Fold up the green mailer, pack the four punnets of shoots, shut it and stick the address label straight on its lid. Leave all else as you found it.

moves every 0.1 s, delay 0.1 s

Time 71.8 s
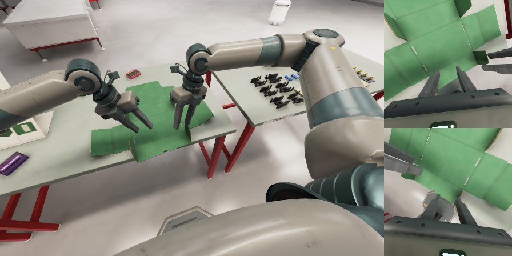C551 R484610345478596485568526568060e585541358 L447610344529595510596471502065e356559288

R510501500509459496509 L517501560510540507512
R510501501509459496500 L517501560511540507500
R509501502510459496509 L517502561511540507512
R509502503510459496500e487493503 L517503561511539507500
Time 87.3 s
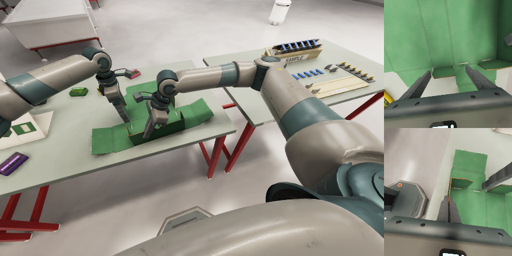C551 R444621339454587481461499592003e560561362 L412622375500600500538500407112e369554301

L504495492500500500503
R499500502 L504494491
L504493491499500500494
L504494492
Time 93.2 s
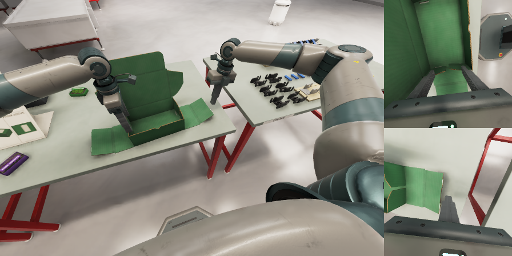C551 R523622394484598493591518538000e603548350 L424613352499600500538501407086e361549296

hold
hold
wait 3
R499500501
hold
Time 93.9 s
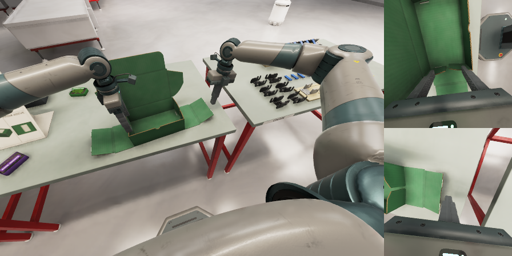C551 R523622394484599494591517538000e603547350 L424613352499600500538501407086e361549296

hold
hold
R496516499500499500500
R494530499499499501500e492512504
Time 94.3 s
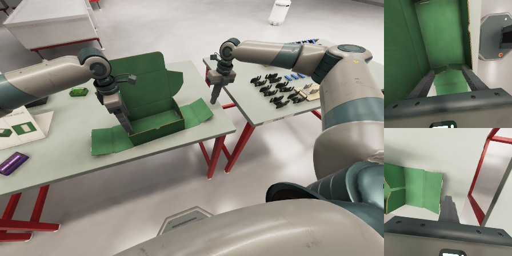C551 R523622395484599494591517538000e603547351 L424613352499600500538501407086e361549296

R492532498
R493520498
R490508496500500501500
R488502494499500502500
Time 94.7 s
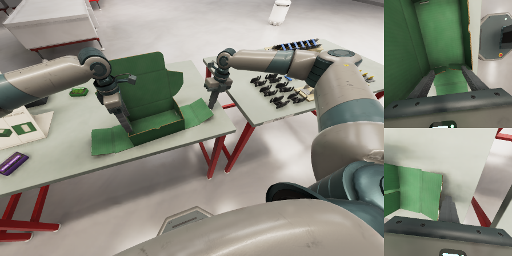C551 R521632394484598493591518538000e601551351 L424613352499600500538500407086e361549296

R485497494498500505500
R485492493497500507500
R483485493497500508500
R479478491497500507500
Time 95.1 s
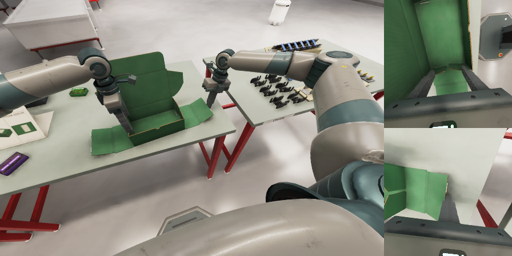C551 R516631392478597490589524538000e600552352 L424613352499600500538500407086e361549296

R473471488
R467467486
R464462485e481482510
R462460484501500499500e476478512
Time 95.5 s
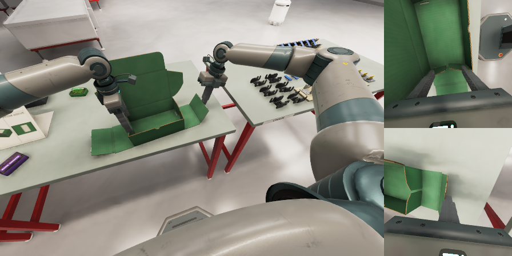C551 R507620389473596488588529537000e599550353 L425613352499600500538500407086e361549296

R459460482503500498500
R455464480506501497500
R453469479508501495500
R453476479509501493500
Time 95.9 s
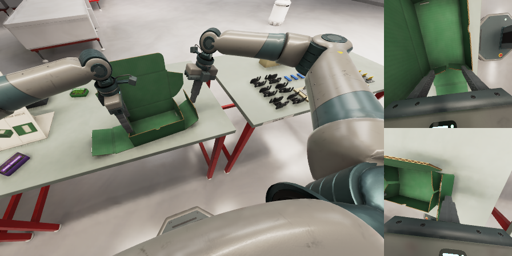C551 R493608383476597493589525538000e590543356 L425614352499600500538500407087e361550296

R457487481509501492500e451480513
R463498484509501492514e454482510
R473507489508500492510e457490508
R482514492506500491531e464495506
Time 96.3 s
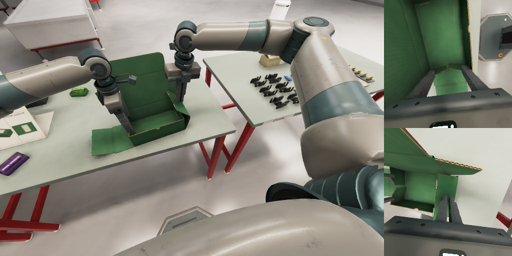C551 R479603377486599504591512539012e575535361 L425613352500600500538500407086e361549296

R487522494504500492500
R489528495502500493540
R490530496501500496530
R492530496500500498518
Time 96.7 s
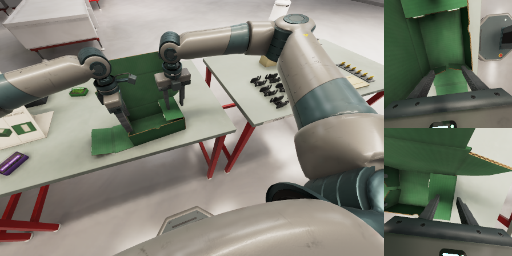C551 R475610375495599509592501539067e563534363 L425613352500600500538500407086e361549296

R497527499
R503523501500500500484
R508517503
R509512503500500500468
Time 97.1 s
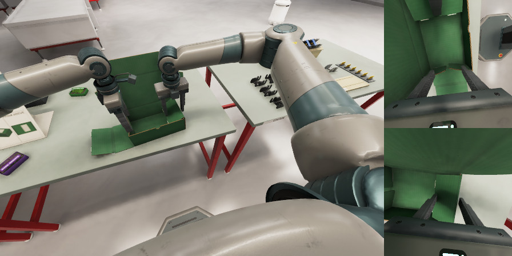C551 R474619374496599509592500539058e560539364 L425613352500600500538500407086e361549296

R509508503
R508505503500500500497
hold
hold
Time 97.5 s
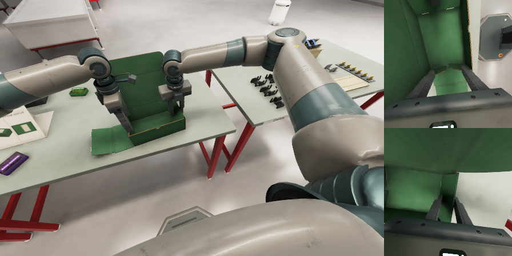C551 R477622375495599509592501539037e563542364 L425613352500600500538500407086e361549296

hold
R501498501500500499470
hold
R499498500
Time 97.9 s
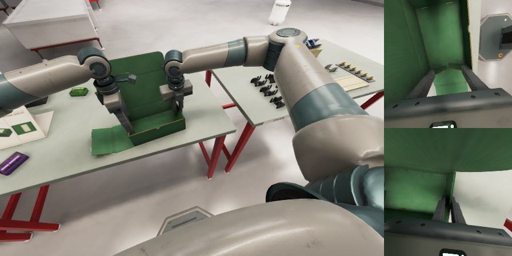C551 R478622376496599509592500539014e564542363 L425613352500600500538500407087e361549296

hold
hold
hold
hold
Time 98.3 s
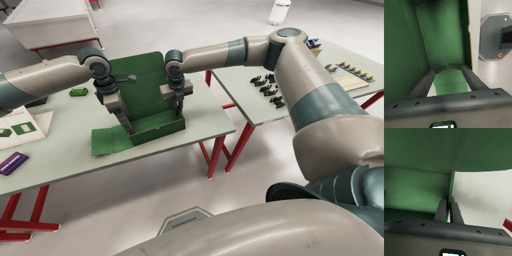C551 R478622376496599509592500539011e564542363 L425613352499600500538500407087e361549296

hold
hold
R497499499500500501492
hold
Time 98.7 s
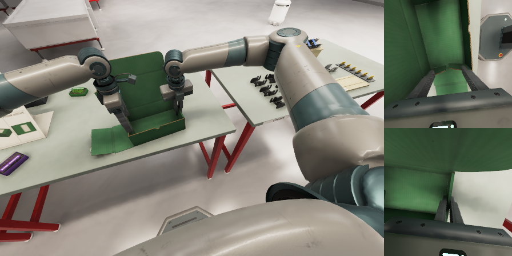C551 R478622376496599509592500539009e564542363 L425613352499600500538500407086e361549296

R496499499500500500497
hold
R496498499
hold
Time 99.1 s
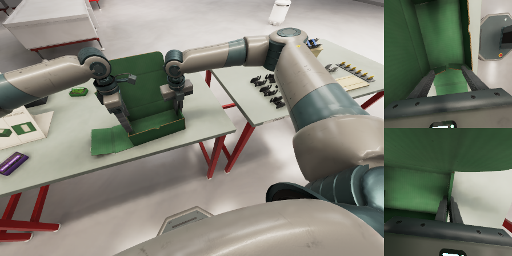C551 R478622376496599509592500540008e564542363 L425613352499600500538500407086e361549296

hold
hold
hold
L499502498
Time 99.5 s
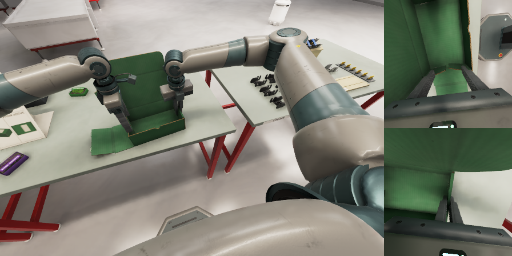C551 R478622376496599509592500540008e564542363 L425613352499600500538500407086e361549296

L500492498500499499500
L502479498499495497500
L506469499499489495503
L511474499497479492500
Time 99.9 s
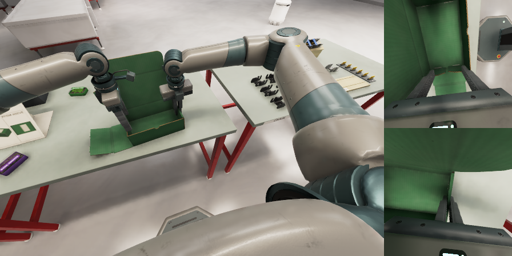C551 R478622375496600509592500540008e564541363 L425609351501600499541499409087e362548295

R501498498 L516487499495471489488
L519496500494466487500
L519499501494464486486
L519499501495464486500
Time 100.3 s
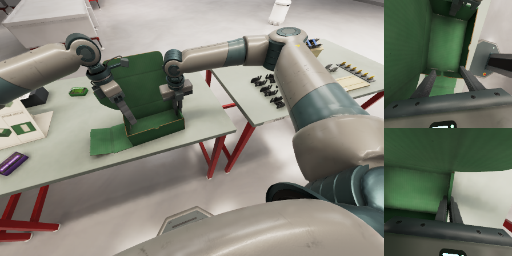C551 R478622375496600509592500539008e564541363 L431604351515599496569487429067e361547294

L518498501495464486489e491512490
L519498501495464486500e490513488
L519498503495464486490e490511488
L519499503495464485500
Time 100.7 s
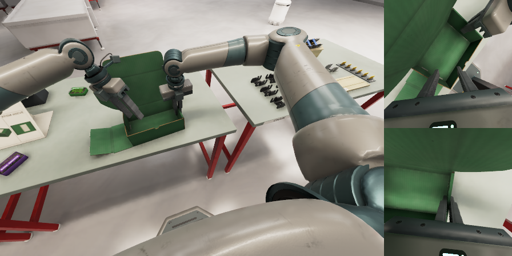C551 R478622375497600509592500539008e564541363 L437604352532595501589470466046e358551291

L518499503495464485490
L517497503494464485500
L518498504495465485490
L523505507497470484500
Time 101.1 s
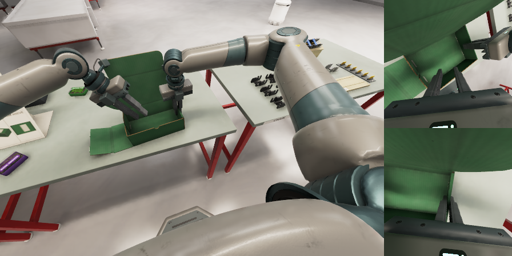C551 R478622375497600509592500539008e564541363 L443603354545588512588453509026e354556286

L528514510500477481490
L536525514504487478500
L542533517507495476492
L546538519508499479500e517557496
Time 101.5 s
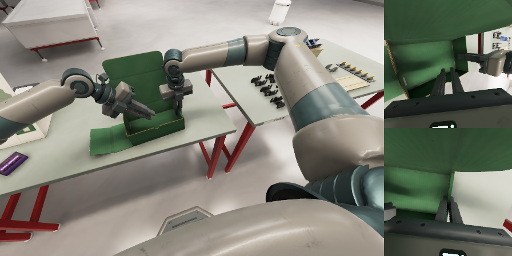C551 R478622375497600509592500539008e564541363 L454609358560576526570435530007e353565282

L547539520508500483493e524552503
L548538520506500489500e530543512
L547536519504500493500e533536517
L539526515
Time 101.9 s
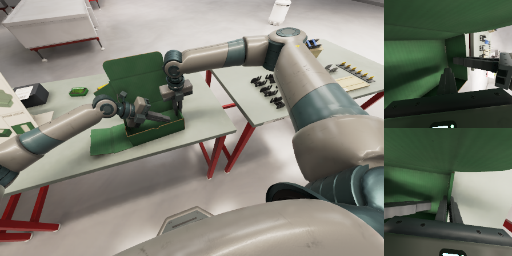C551 R478623375497600509592500539008e564541363 L470623365573561531556420524000e360584283

L528517511
L516513505
L507514502
R500497498500500501500 L503513499
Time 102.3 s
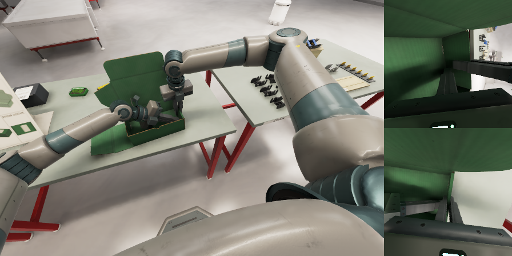C551 R478623376496599509592500539008e564542363 L479629369575558532554419523000e368591287

R500494499500500501504 L503511499500500501500
R501482499
R502468500500500500510
R501460500e501475498
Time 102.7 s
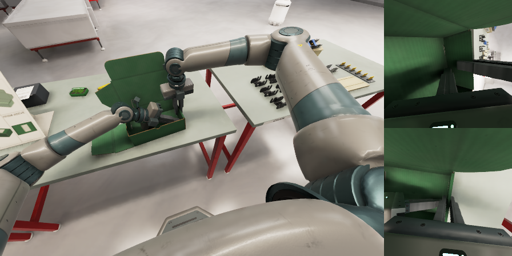C551 R479619376496599509592500539022e566541363 L479630369575558532553418523000e369592287

R501460500
R500472500
R500487500500500500489
R501505500
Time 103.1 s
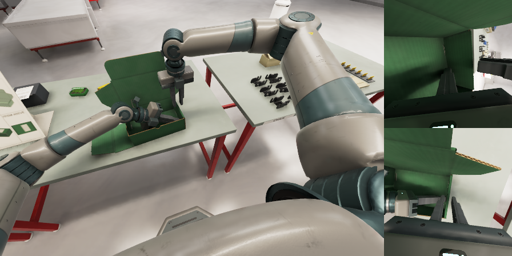C551 R479607376496599509592500539022e566533362 L479630369575558533553418523000e368592288

R501517500500500500483
R501525499
R501526499
R501524500
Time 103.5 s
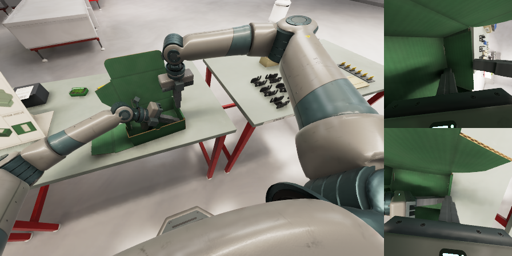C551 R478611376496599510592500539000e566535363 L479630369575558533553418523000e368592288

R501527500
hold
R501527500
hold
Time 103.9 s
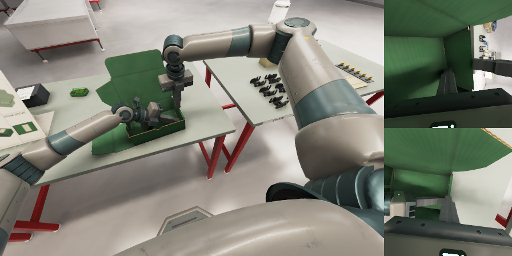C550 R478611377495599510592500540000e565536364 L478631371574558533554419522000e368592289

R502527500
hold
R502527500
hold
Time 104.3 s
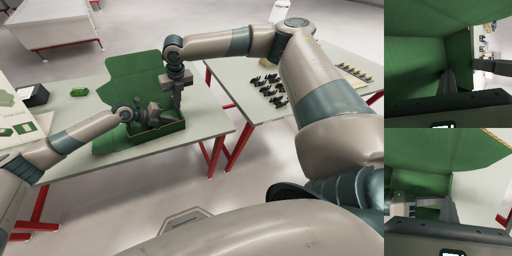C550 R478611377496599509592500540000e565536364 L479630371574558533553418522000e368592289

hold
hold
R502527500
hold
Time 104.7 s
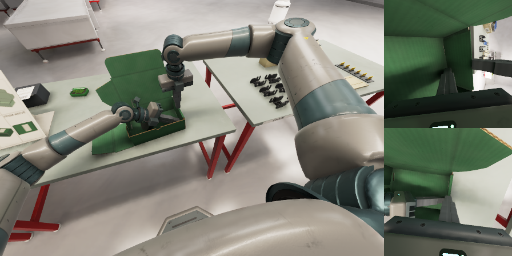C550 R478611377496599509592500540000e565536364 L479630371574558533553418523000e368592289

R502527500
hold
hold
hold
